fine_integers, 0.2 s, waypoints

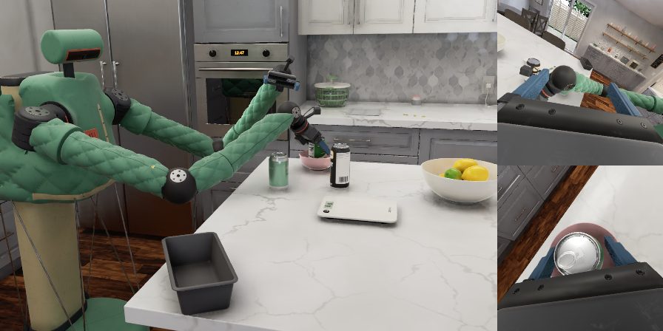R 972 238 77, 50 47 -73, 69 -73 0, 88. L 815 263 317, 23 -97 -7, -95 -24 22, 110. Camera 1238 -1597 552, -28 92 -28, 96 28 -2
97232,23833,7715,-25046,-9988,-9903,8790,81525,26295,31655,15138,-9444,11788,11000

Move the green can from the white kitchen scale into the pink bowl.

97064,23672,7910,-25071,-9996,-9871,8962,81516,26294,31667,15143,-9455,11794,11000
